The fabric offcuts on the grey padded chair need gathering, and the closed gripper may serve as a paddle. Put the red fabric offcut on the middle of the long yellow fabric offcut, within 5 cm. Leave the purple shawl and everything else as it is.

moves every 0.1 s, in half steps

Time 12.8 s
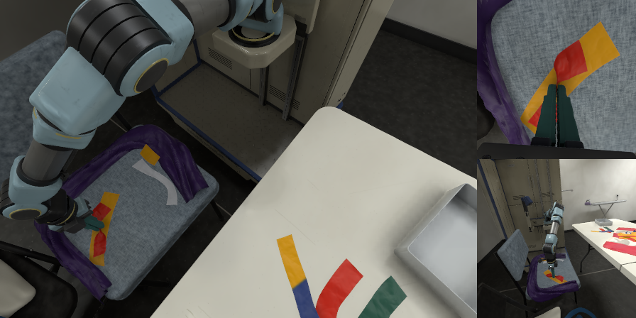C562 R394669288499600500582501558002e460552320

hold
R502496501500500500540
R502494501500500500540
R500494500500500500540
R500492500500500500535
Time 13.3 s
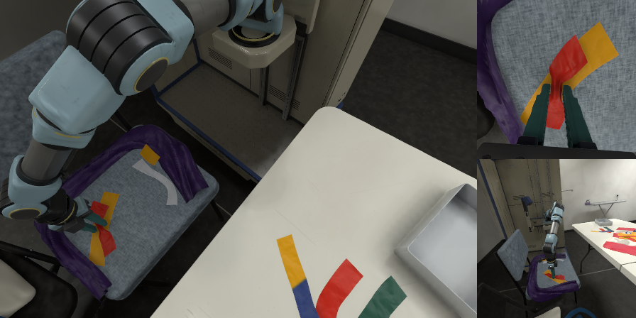C562 R394669288499600500582501558024e460552320

R500482500
R500466500
R500442500
R502424501
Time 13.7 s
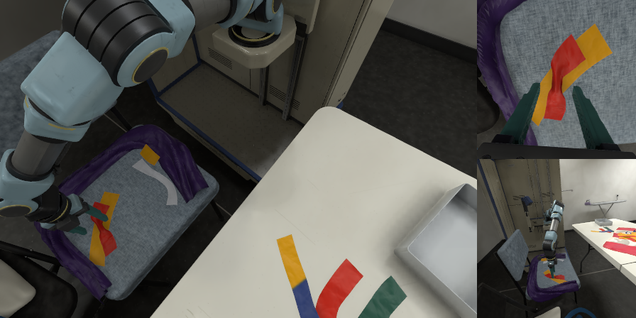C562 R394661288499600500582501558050e462547321

R503418503
R502422501
R500438500
R502458501
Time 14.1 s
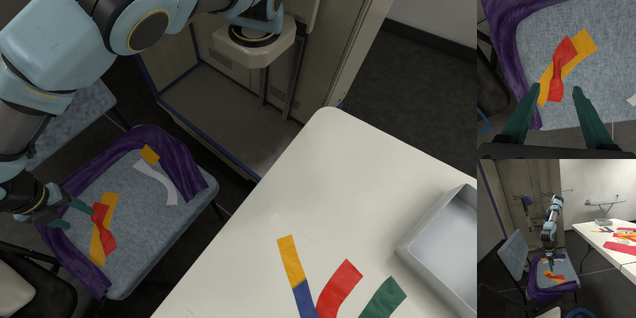C562 R394647288499600500582501558050e465537323

R502478501
hold
hold
hold
